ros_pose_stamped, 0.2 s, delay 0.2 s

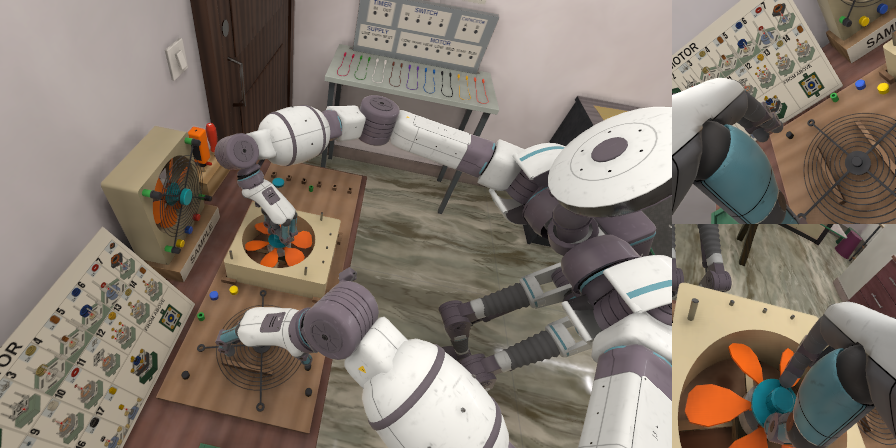R 820 -190 931, 0 0 -100, -65 76 0, 19, tips 21 31 153, 23 86 155, 9 54 93. L 863 164 1017, 0 0 -100, -94 34 0, 119, tips 22 14 152, 30 -130 154, 6 -130 154. Base. Camera 860 443 1697, -20 -64 -74, -98 17 11
right_pose: {position: {x: 0.8202, y: -0.1903, z: 0.9310}, orientation: {x: 0.344, y: -0.939, z: 0.000, w: 0.001}}
right_gripper: {position: 0.0187}
right_thumb: {thumb_x: 0.0211, thumb_y: 0.0308, thumb_z: 0.1532}
right_index: {index_x: 0.0227, index_y: 0.0856, index_z: 0.1551}
right_middle: {middle_x: 0.0089, middle_y: 0.0542, middle_z: 0.0929}
left_pose: {position: {x: 0.8630, y: 0.1642, z: 1.0174}, orientation: {x: -0.572, y: 0.820, z: 0.000, w: 0.002}}
left_gripper: {position: 0.1190}
left_thumb: {thumb_x: 0.0215, thumb_y: 0.0136, thumb_z: 0.1519}
left_index: {index_x: 0.0299, index_y: -0.1297, index_z: 0.1536}
left_middle: {middle_x: 0.0058, middle_y: -0.1302, middle_z: 0.1545}
base: {forward: 0.0000, left: 0.0000, turn_left: 0.000}

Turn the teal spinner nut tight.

right_pose: {position: {x: 0.8201, y: -0.1903, z: 0.9311}, orientation: {x: 0.344, y: -0.939, z: 0.000, w: 0.002}}
right_gripper: {position: 0.0000}
right_thumb: {thumb_x: 0.0222, thumb_y: 0.0407, thumb_z: 0.1523}
right_index: {index_x: 0.0249, index_y: 0.0728, index_z: 0.1534}
right_middle: {middle_x: 0.0089, middle_y: 0.0542, middle_z: 0.0919}
left_pose: {position: {x: 0.8630, y: 0.1641, z: 1.0175}, orientation: {x: -0.572, y: 0.820, z: 0.000, w: 0.002}}
